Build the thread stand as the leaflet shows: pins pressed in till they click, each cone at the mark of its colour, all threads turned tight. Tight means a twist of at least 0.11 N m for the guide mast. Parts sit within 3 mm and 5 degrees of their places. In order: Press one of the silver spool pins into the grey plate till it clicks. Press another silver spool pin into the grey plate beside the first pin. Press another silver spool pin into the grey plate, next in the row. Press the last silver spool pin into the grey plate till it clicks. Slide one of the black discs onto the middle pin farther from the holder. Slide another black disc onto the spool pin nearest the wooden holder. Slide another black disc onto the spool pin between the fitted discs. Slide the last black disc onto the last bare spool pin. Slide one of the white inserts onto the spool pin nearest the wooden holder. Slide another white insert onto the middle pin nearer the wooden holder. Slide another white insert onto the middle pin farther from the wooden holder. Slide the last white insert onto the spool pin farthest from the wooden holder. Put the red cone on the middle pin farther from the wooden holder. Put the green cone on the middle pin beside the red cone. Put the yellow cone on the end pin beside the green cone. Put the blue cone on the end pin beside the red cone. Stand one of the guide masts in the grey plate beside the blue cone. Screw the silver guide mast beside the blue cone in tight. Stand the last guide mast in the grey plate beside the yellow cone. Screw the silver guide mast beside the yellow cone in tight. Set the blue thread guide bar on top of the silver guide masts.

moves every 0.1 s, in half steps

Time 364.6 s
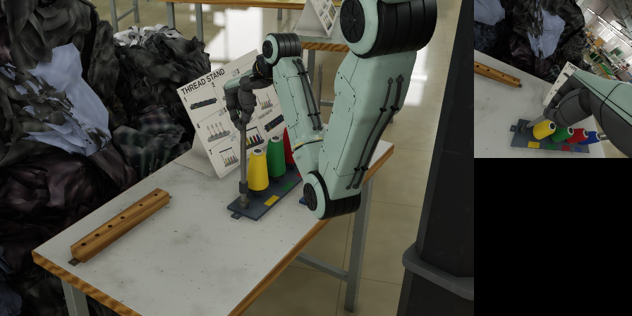C531 R506668570499600500440499580000t527547647i523565649m508553583r486550575e550665485

Rt497488502i498509501
hold
Rt497496500
R498500499t497498500i501501500
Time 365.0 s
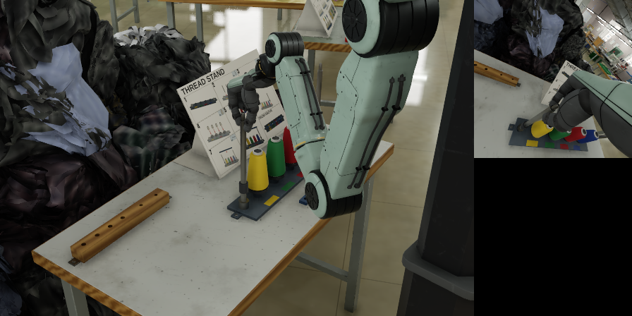C531 R507668571499600501441499581009t524536649i521573650m508554584r486550575e551665485

Rt497499500
Rt500501500i500501500
R500500500t498501500i499502500m500499504r500499503
Rt498501500m500498505r500498505
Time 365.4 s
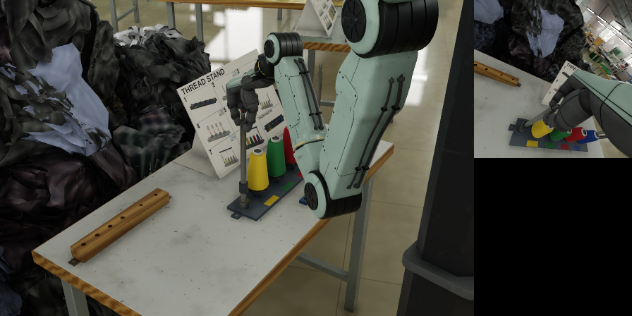C531 R507668571500600501441499581009t521536649i521575650m508553586r487550577e551665485

Rt498499500i499503500m500499504
R496498498507496490500t499499500
R494496495517494477500
R492496494522492473500
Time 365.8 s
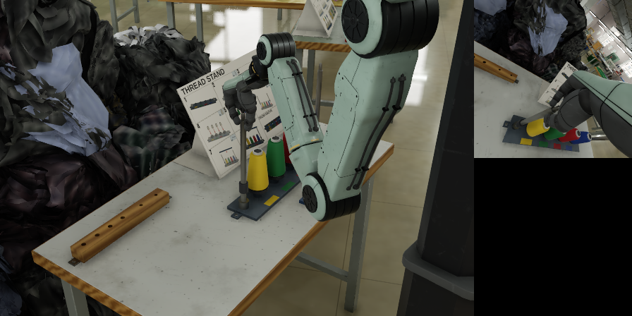C531 R507668571507599507439499579010t520535649i521577650m508552589r487548580e549665484

R494500495523490471500
R494502495524492472500m499500501
R494502493524492472500
R494502493524490472500
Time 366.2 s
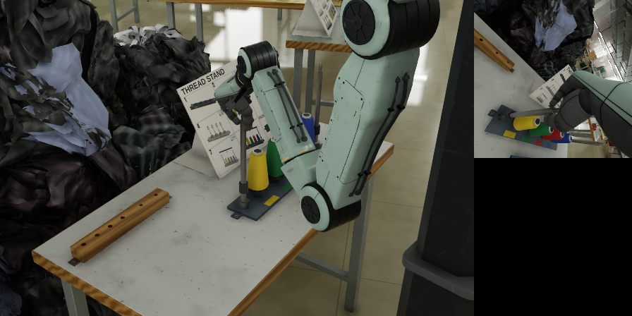C531 R506668570527593525433499575010t520535649i521577650m508552590r487548580e548666478

R494504493525490474500
R496504494525492474500
R496504494525492474500
R495506496527490475500
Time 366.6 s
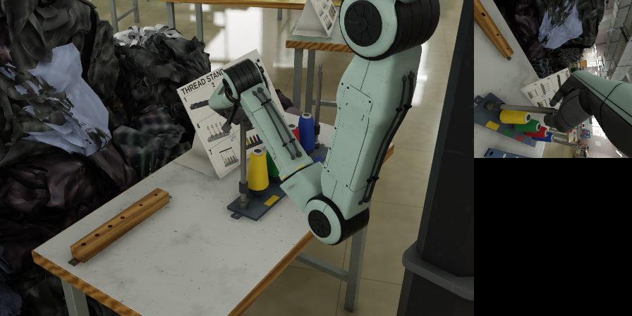C531 R506668570544577547428499569010t520535649i521577650m507552590r487548580e550668470

R496506494527490475500
R496506494527492475500
R498506495529492476500
R498508495528490478500
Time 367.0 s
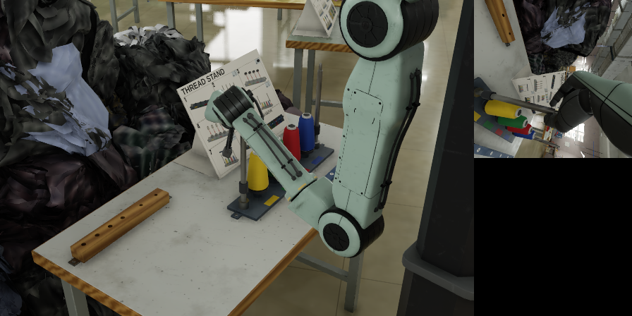C531 R506668569553556564423499564010t520535649i521577650m507552590r487548580e556669462

R498508495528490478500
R500508496528490478500
R500508496528490478500
R499508497530492479500
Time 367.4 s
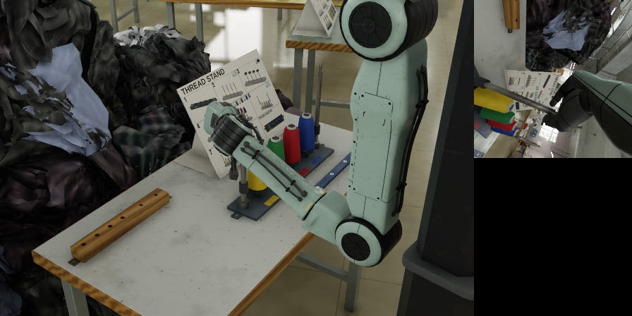C531 R506669569555531577419499558010t520535649i521577650m507552590r487548580e563669456

R501508498530492479500
R499506497520494485500
R501504498
hold
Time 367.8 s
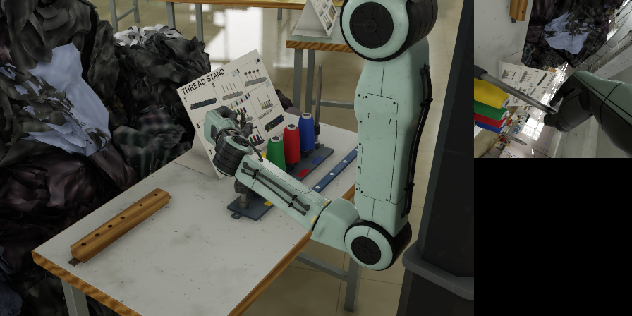C531 R505669569555517582417499556010t520535649i521577650m507552590r487548580e566669453

hold
Rt500501500
Rt499504500i500497500
Ri500496500
Rt500504500
Rt500499500i500496500
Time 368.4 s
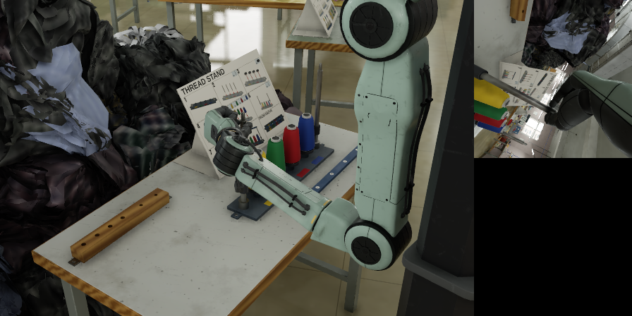C531 R506669569555517582417499556006t519538649i521574650m507552590r487548580e566669453

Rt500499500i500496500
Ri500496500
Ri500496500
Rt501511497i501491497m500500499r500500499
Rt503525492i504478491m501500496r500500496
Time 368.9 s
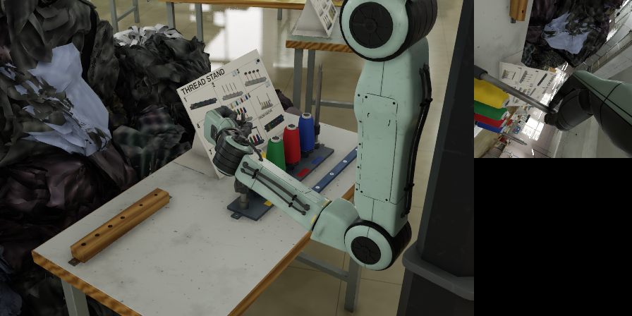C531 R505669569555517582417499556004t519538649i521569650m507552590r487548580e566669453

Rt504536485i506467483
Rt504535485i507467483m500500496r500500496
Rt504536484i506466482m500500496r500500497
R499502502500510500500t504535485m500500496r500500497
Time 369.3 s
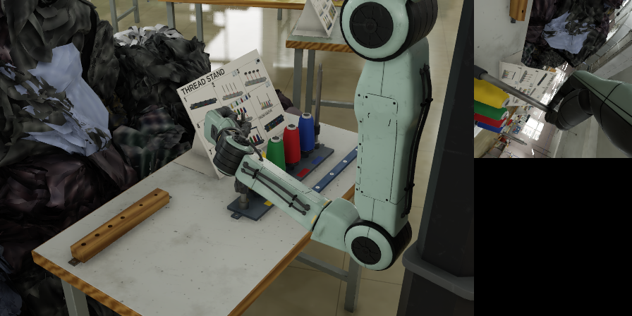C531 R506669569555517582417499556001t520541648i522568650m508552584r487548575e566669453

R496500505500526500500m500500496r500500497
R493502506500534500500m500500496r500501497
R495502506498536499500
R495502506498536499500i506467483m500500497r500501497
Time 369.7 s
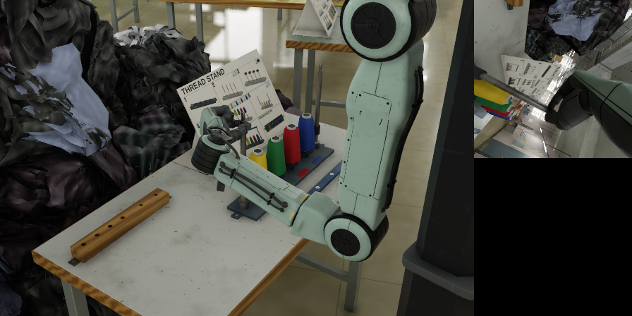C531 R505669570571517568431499572001t520540648i523568649m508553579r487549571e556669461

R495502506498536499500
R497500507497536501500t505537484m500501497r500501497
R497500505499536502500
R499500506500536500500
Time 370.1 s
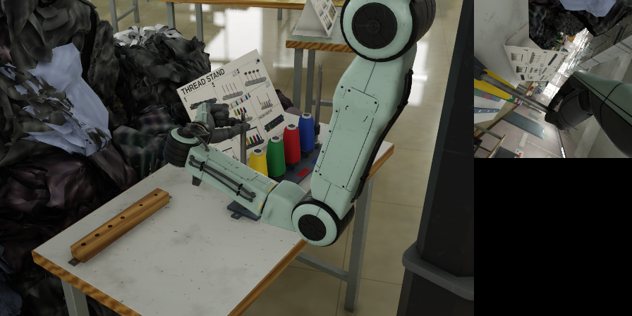C531 R505669570587517547453498588002t519540648i522567649m508553576r486550568e542667470

R499500506498534499500r500501499
R500500504498524499500
hold
R503500499499502502500
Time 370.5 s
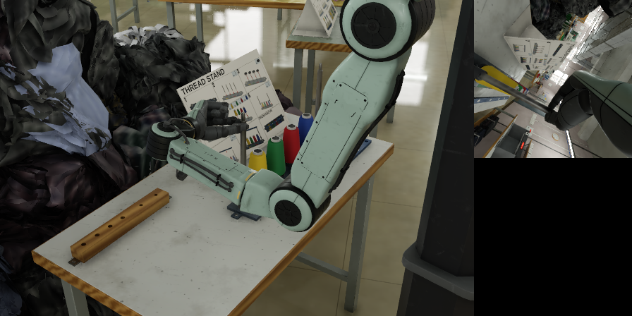C531 R505669570593517531468499595002t519540649i522567649m508554576r486551567e533664476

hold
Rt504532487i505473488
R503500499t503528490i504476490
Rt502510498i500501501m500500502r500500502
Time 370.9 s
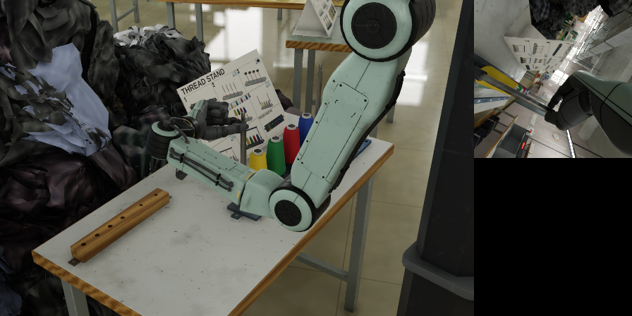C531 R505669570593518531468498595002t520540649i526568650m508554576r486551567e533664476

Rt500480504i496534504m500500507r500499505
Rt498458502i496551500m500499511r500499508
Rt499452499i497542498m500499510r500500508
Rt500466496i499525495m500500506r500499507
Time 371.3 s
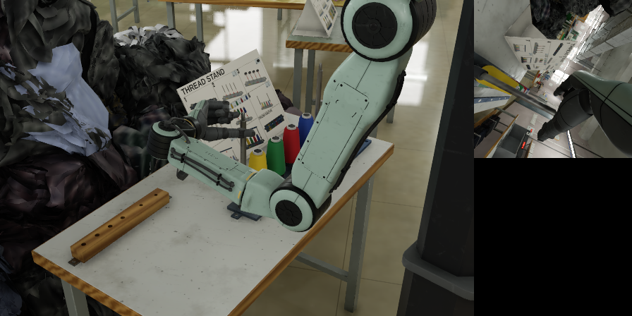C531 R505669570593518531469499595068t519498650i520617651m508552588r486550576e533664476

Rt501483496m500500503r500498505
hold
Ri500503499
Rt500501500i500498500
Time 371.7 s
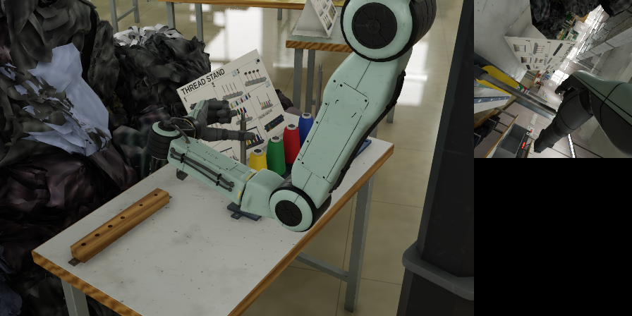C531 R505669570593518531468499595081t520487648i520623649m508552589r487548580e533664476

R488498497t500504501i500495501
R473494492t500507501i500492500
R452490489499498502500t500509501i500494499
R435486492495498506500t500511500i500494498
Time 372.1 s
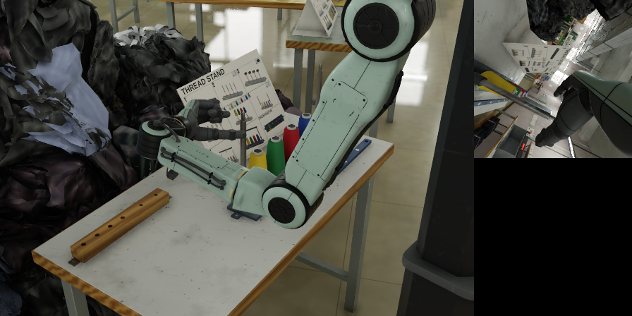C531 R497668568593519532467499595066t520496649i520611650m508552589r487548580e529662477

R439484513493496510500t500511500i500494500
R454484540492496512500t500510500i500492500
R485488568489494515500t500509499i500490496
R515490591486490520500t500510493i500490489
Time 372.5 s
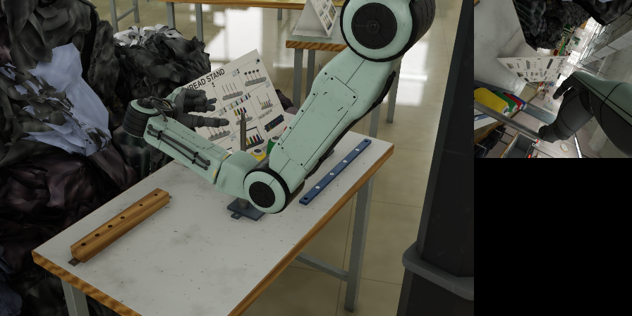C531 R490665579589530534464503593047t520510648i520599647m508552590r487548580e521658484

R541494597484488524500t500511486i501491484
R558496592484488525500t501509484i502492485
R569500583481486526500t502506487i502491491
R577504576480486528500t502506493i501496497
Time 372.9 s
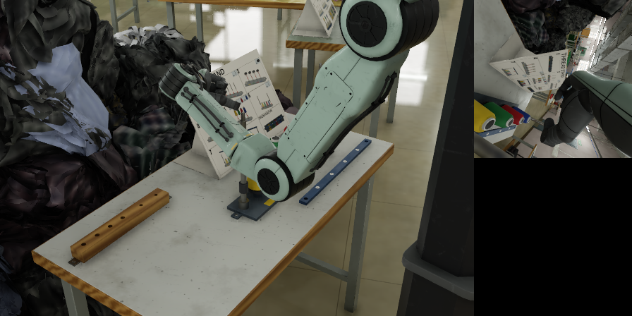C531 R502666599579551535455509589029t522522631i522587630m508552590r487548580e526657492

R583508568482486529500t501505497i501496500
R587510559482486529500i500498500
R591512552482486529500
R592514548480486528500t500501500
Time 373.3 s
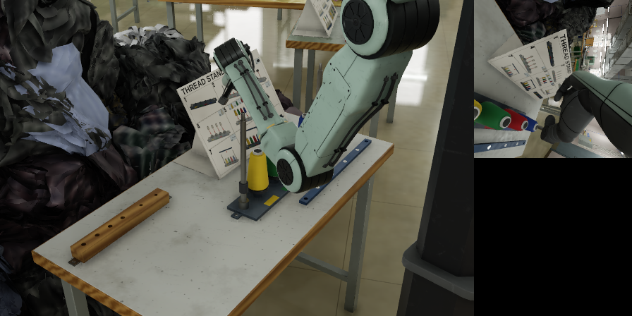C531 R520669612562571533444510582024t522526629i522585630m508552590r487548580e537658499

R593518542480488528500i500499500
R593518537482488529500t500503499i501496499m500500498r500500498
R594522531482488529500t500500499i500499500m499500500r500501500
R595524527480488528500t500501500i500501500m500500501r500500501
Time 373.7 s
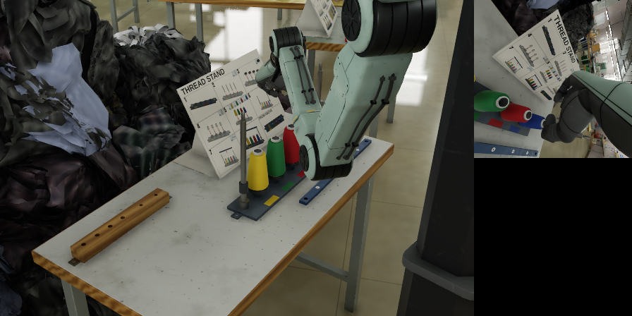C531 R540675619542587526435509575021t522528628i523583630m508552589r487549579e550656507

R600530523480486528500m500500501r500500501
R602534519480488528500
R601540515480488528500
R599544511481488526500
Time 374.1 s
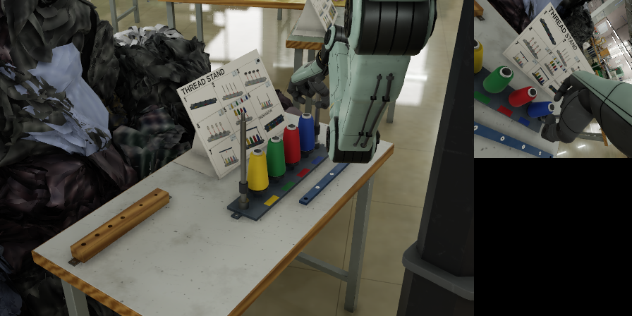C531 R561683623521597515426506567021t522528629i523584630m508552590r487549580e564652515

R592550506484490524500
R586554501485492522500
R572558498487492518500
R556562498489494515500
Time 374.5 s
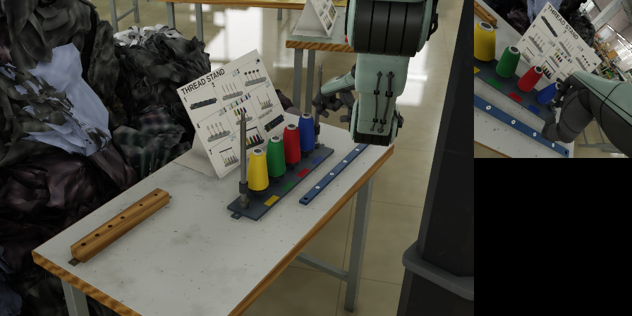C531 R578696622505600505421501561021t522528629i523584630m508552590r487549580e577645522

R541562497492496512500
R523550498495498506500
R508532497496498503500
R501514498
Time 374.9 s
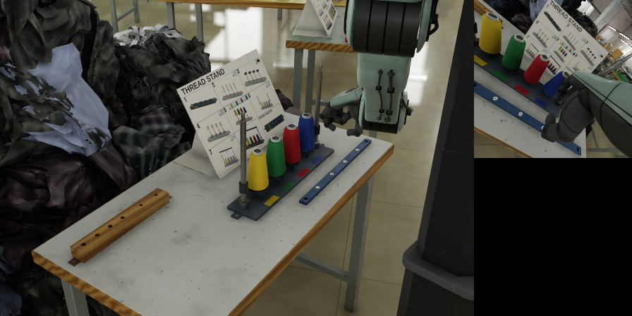C531 R582706622499600500419499559021t522528629i523584630m508552590r487549580e583639527

hold
hold
hold
R500502500
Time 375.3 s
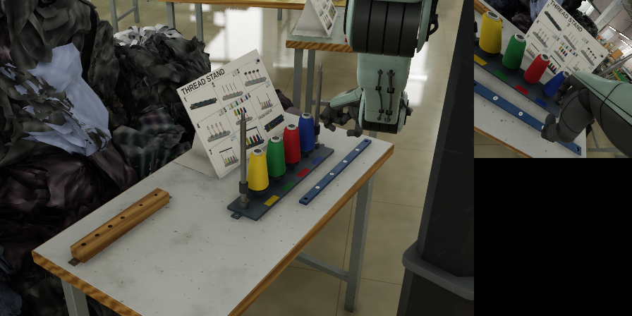C531 R582706622500600501420499559021t522528629i523584630m508552590r487549580e583639527

R500512500e501514498
R500528500e501532498
R500542500e501544498
R500550500e500544500
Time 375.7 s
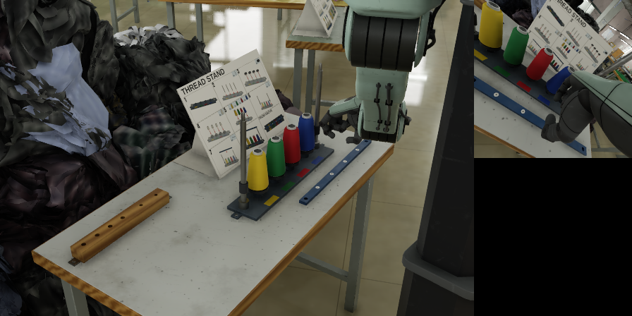C531 R582713622500600501420499559021t522528629i523584630m508552590r487549580e583645527

R500554500e500542500
R500548500e500542500
R500542500e501544498
R500540500e501544498
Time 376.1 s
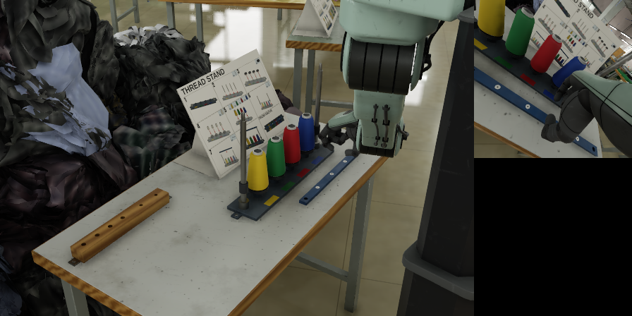C531 R582724622500600501420499559021t522528629i523584630m508552590r487549580e583654527

R500538500e499544497
R500526500e499540497
Re499520497
hold
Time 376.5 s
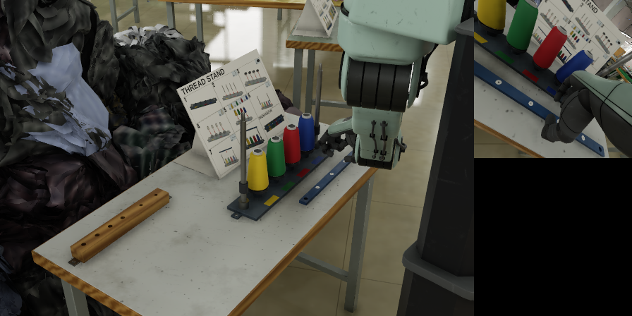C531 R582728622500600501420499559021t522528629i523584630m508552590r487549580e583662527

hold
hold
hold
R501514498
R501526498
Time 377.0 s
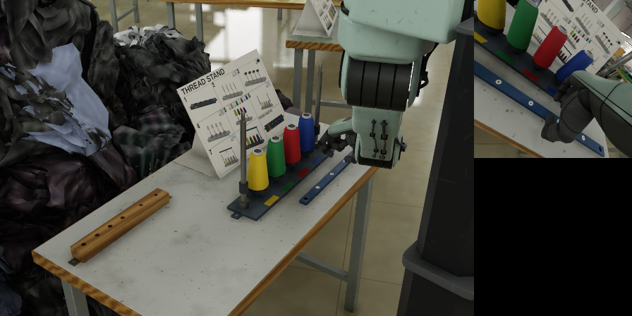C531 R582729622500600501420499559021t522528629i523584630m508552590r487549580e583662527

R501536498
R500540500
R500532500
R500518500
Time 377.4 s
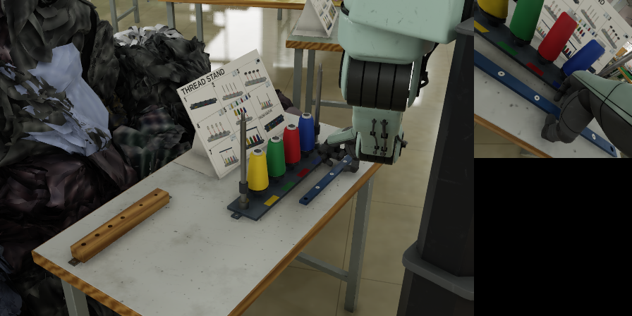C531 R582737622499600500420499559021t522528629i523584630m508552590r487549580e584660529

hold
R501502498
hold
hold
Rt500502500i500499500
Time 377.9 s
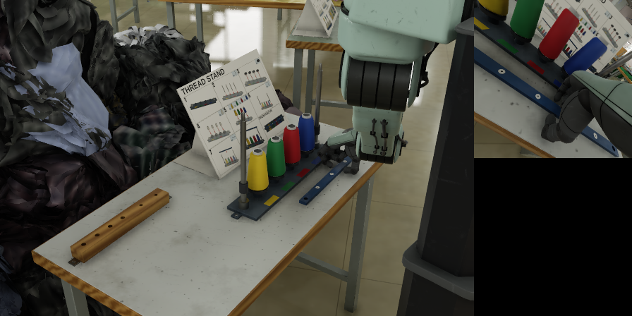C531 R583738622500600501420499559021t522528629i523584630m508552590r487549580e584660529

Rt500505500i501495500
hold
Ri501495500
Rt500502500i500495500
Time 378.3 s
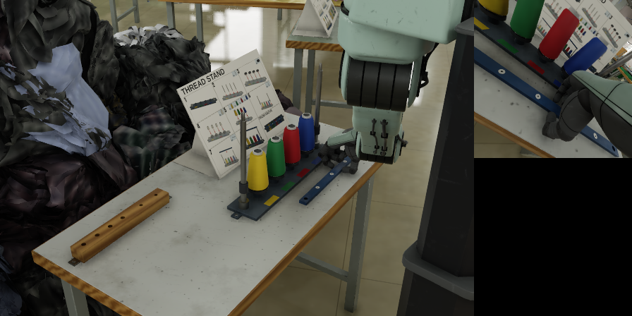C531 R583738622500600501420499559013t523533629i524578630m508552590r487549580e584660529

hold
Rt500502500i500495500
Rt500503500i501495500
Rt500502500i500501500
R500500500t500501499i500498499m500500499r500500499
Rt500504497i500495497m500500496r500500496
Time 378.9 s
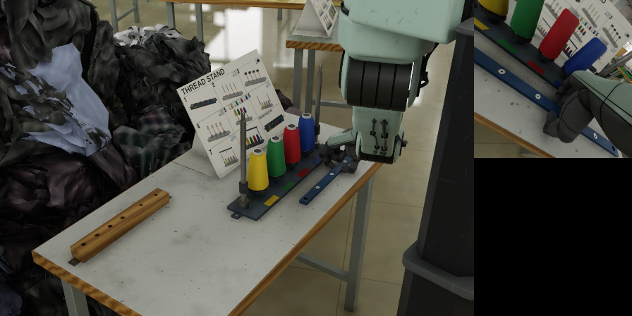C531 R583738622500600501420499559010t522535629i524576631m508552589r487549580e584660529

Rt500506497i501492497
R500498500m500500496r500500496
R500488500t500507498i501492497m500500496r500500497
R500476500m500500496r500500497
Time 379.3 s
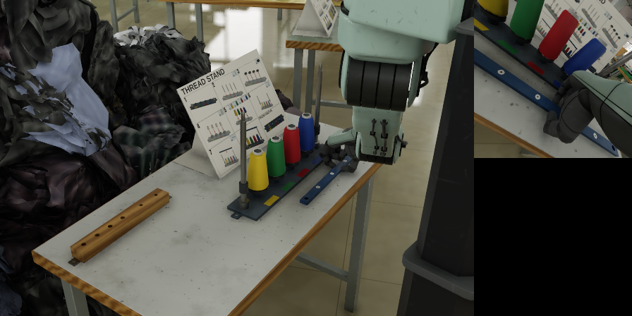C531 R583737622500600501420499559008t522536629i524574631m508552583r487549574e583660528

R500456500m500500496r500501497
R499436497t501507497m500500496r500501497
R497420496
R494412495t501508497i501492497m500500497r500501497
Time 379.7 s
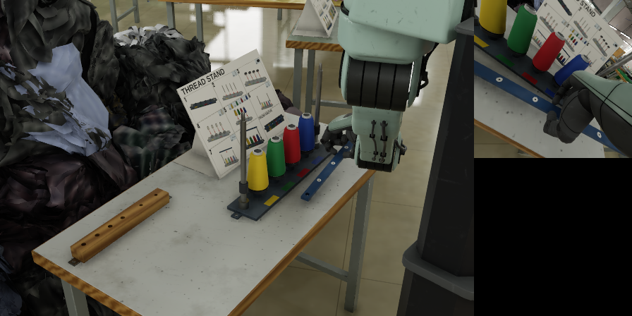C531 R582722621500600501420499560008t522536629i524573631m508553579r487550571e582663525

R493406492
R488406488m500501498r500501498
R484406486t501508496r500501498
R478406485499500502500
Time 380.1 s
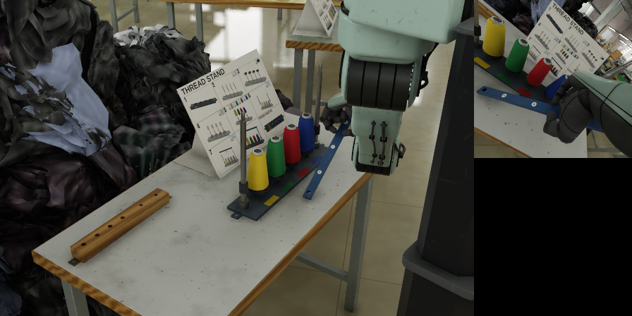C531 R580702618500600501420499560009t522536629i524573631m508553576r486551568e581665524

R473408483
R469410481
R461412479
R455416479
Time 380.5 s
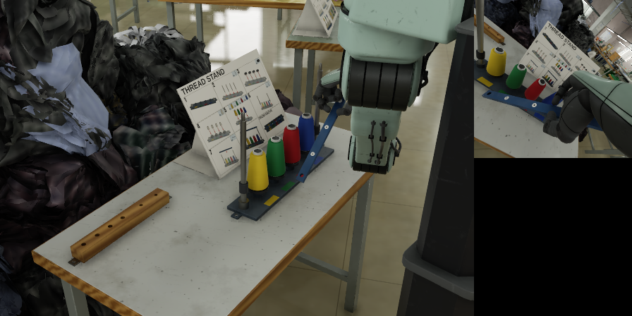C531 R572683614500600502420499560009t523536629i524573631m508553576r486551567e579664525

R448420480
R441424481
R433430484
R426436487
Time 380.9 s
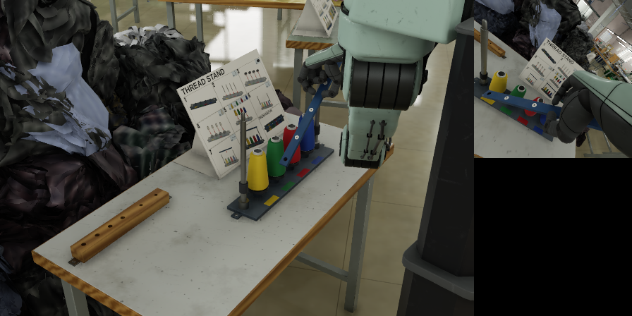C531 R559667610500600501420499560009t523536629i524573631m508554576r486551567e574663528

R420444496
R420454502
R428468508
R440480509
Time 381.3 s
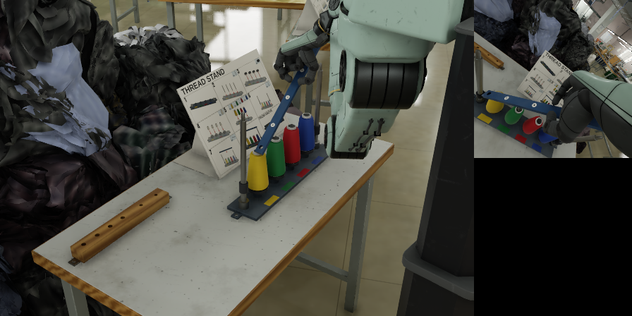C531 R542659611500600501420499560009t523536629i524573631m508554576r486551567e566660533

R458496509
R477504507502500501500
hold
R498500499
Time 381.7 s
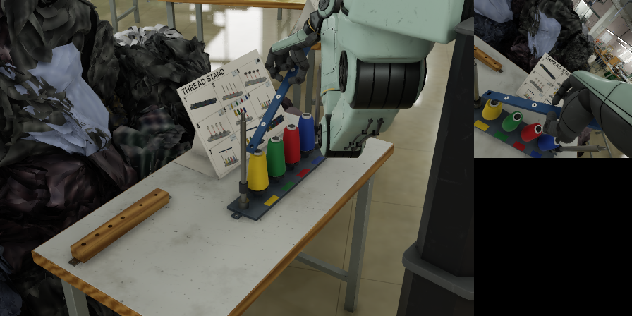C531 R538659612499600501420499560009t523536629i524573631m508554576r486551567e563659533

hold
R500498500
R500498500499500502500
R503498504487498509500
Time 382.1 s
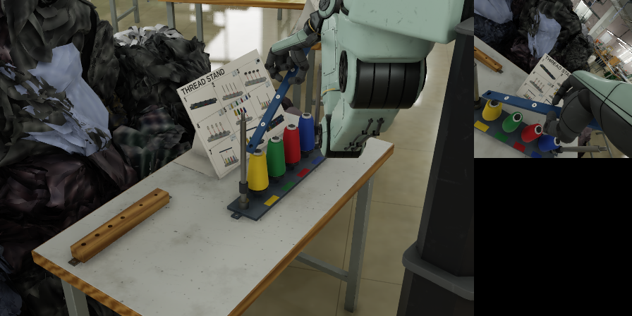C531 R538659612498600500420498559009t523536629i524573631m508554576r486551567e563659533

R504500506475498515500
R505498509472498518500
R505500509471496519500
R505498509471496519500
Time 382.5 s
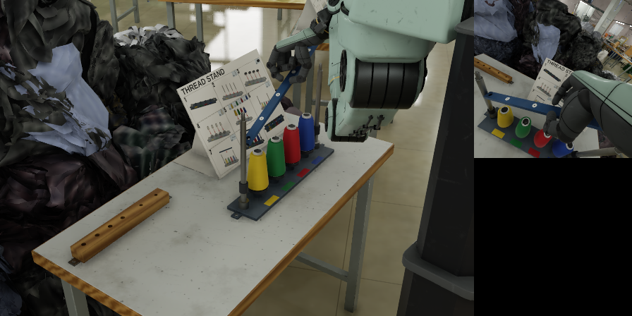C531 R538660613485596478418500557003t523539628i525569629m508554576r486551567e567652539

R504498506471498519500
R504504506471498519500t500504499i501497499m500501499
R503506508471498519500t499496503i499502503m500499513r500497513
R500502504483500512500t499499503i500499503
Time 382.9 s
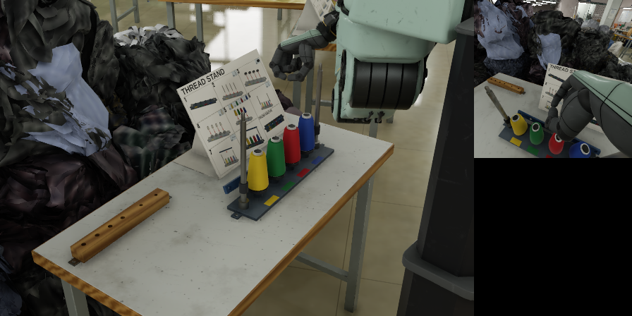C531 R538660614472586457417501556000t523542627i525566630m508552583r487549574e571643545

Rt499502502i500498502
Rt499505500i500496500
R499498497500500500500t500505500
R500500500t500504500
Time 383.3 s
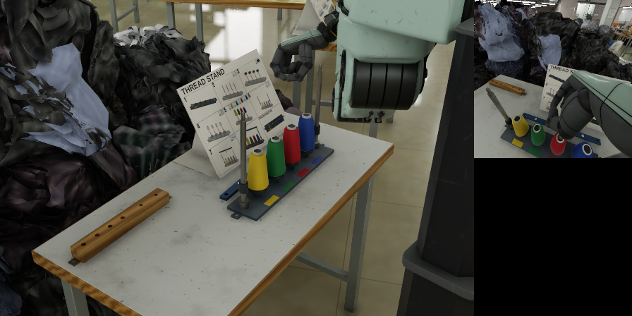C531 R538659613472586457417501556000t522546628i525563631m508552589r487548580e571643545

Rt500504500i500499500
Rt501503501i500501501m500500501
Rt518512501i498518510m499500510r500499503
Rt542526496i496556512m497521545r499503527
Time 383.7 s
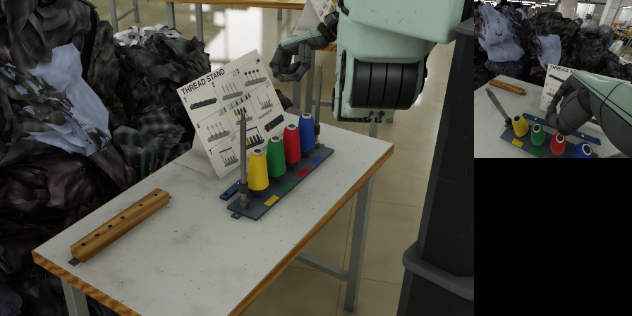C531 R538659613472586457417501556000t533554631i523575639m508552597r487547583e571642545

Rt551541483i501587495m495578558r495542560
Rt536551469i510579478m497618526r492605546
Rt507551463i510544478m501606484r493614508
Rt490536473i508515489
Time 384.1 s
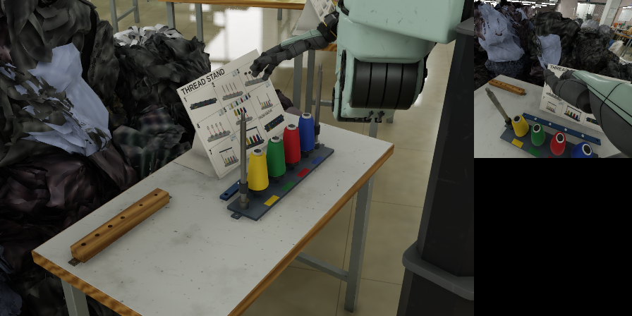C531 R538659614472586457417501556037t579614596i531664623m505675631r478656632e571642545

Rt493515487i503504497m502512490r499524484
Rt496499501i497485514m500484512r499505495
Rt496480513i489447530m499432525r501466518
Rt485463516i490412528m500388494r505406510
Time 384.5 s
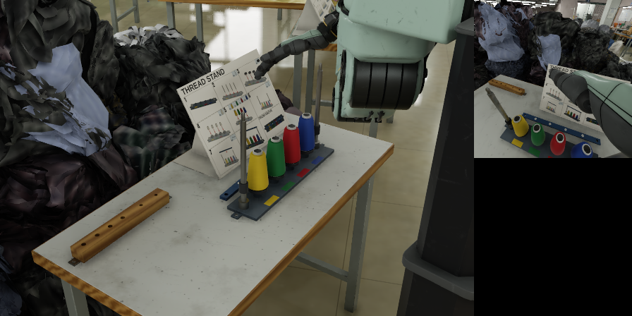C531 R538659614472586457417501556002t568610600i524631646m505632649r478645637e571642545

Rt472450508i497411510m502399454r508389465
Rt466453495i501445498m504447447r507425442
Rt475468493i501479496m502487471r503477452
Rt486485496i500494498m500497492
